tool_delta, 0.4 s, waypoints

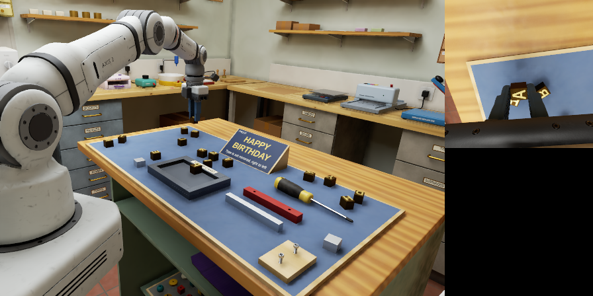R -91 288 1146, 1 100 0, 63 -1 -78, 25. Base. Camera 360, 2 33 94, 100 -5 0

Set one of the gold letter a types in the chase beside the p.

R463562481500500526494
